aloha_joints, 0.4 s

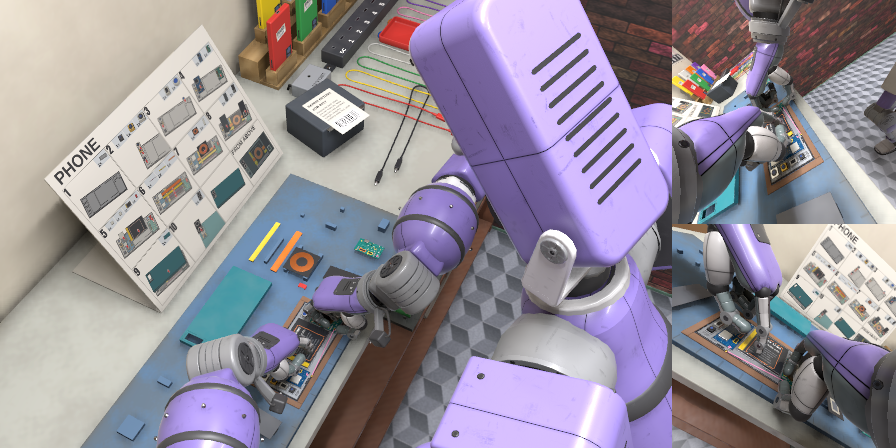R joints 74 37 -90 130 11 -93 90, 384 -54 15, 3 0 -100, 100 0 3, 3, tips 17 34 106, 18 61 108, 6 44 74, -10 40 66. L joints 92 48 -92 107 91 -46 -38, 413 67 29, 0 1 -100, 0 100 1, 0, tips 33 -78 94, 29 -110 121, 5 -40 64, -10 -38 59. Torso joints 444. Base. Camera 91 491 1057, 29 -56 -78, -88 -47 0
[1.605, 0.829, -1.605, 1.875, 1.597, -0.807, -0.667, 0.00, 0.033, -0.078, 0.094, 0.029, -0.110, 0.121, 0.005, -0.040, 0.064, -0.010, -0.038, 0.059, 1.291, 0.651, -1.570, 2.271, 0.191, -1.618, 1.575, 0.03, 0.017, 0.034, 0.106, 0.018, 0.061, 0.108, 0.006, 0.044, 0.074, -0.010, 0.040, 0.066, 0.444, 0.000, 0.000, 0.000]

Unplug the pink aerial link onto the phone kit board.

[1.609, 0.819, -1.617, 1.871, 1.570, -0.814, -0.643, 0.00, 0.033, -0.078, 0.094, 0.028, -0.108, 0.122, 0.005, -0.040, 0.063, -0.010, -0.038, 0.059, 1.282, 0.650, -1.574, 2.259, 0.180, -1.607, 1.577, 0.00, 0.017, 0.038, 0.106, 0.018, 0.057, 0.108, 0.006, 0.044, 0.074, -0.010, 0.040, 0.066, 0.444, 0.000, 0.000, 0.000]
